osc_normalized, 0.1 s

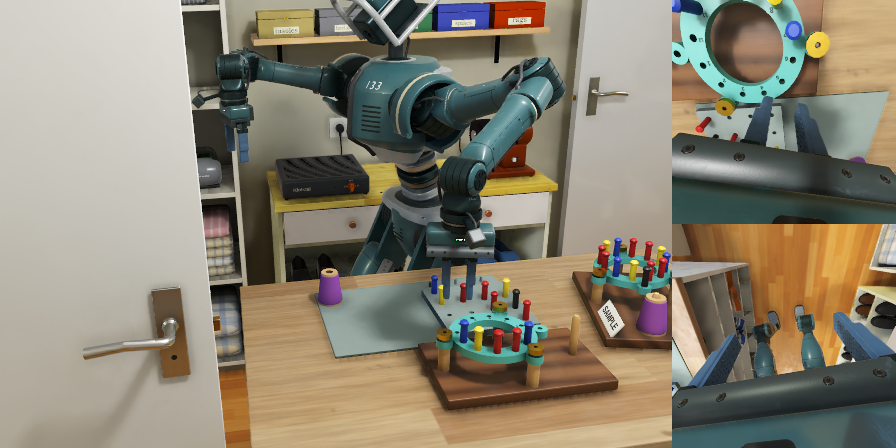R 437 -73 240, 0 0 -100, 0 -100 0, 110. L 254 652 136, 0 0 -100, 86 -51 0, 28. Base. Camera 858 1546 673, -36 -86 -36, -92 40 -3

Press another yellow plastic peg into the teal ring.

[0.000, 0.000, 0.000, 0.000, 0.000, 0.000, -1.00, -0.057, -0.128, -0.028, 0.003, -0.001, -0.056, 0.50, 0.000, 0.000, 0.000]
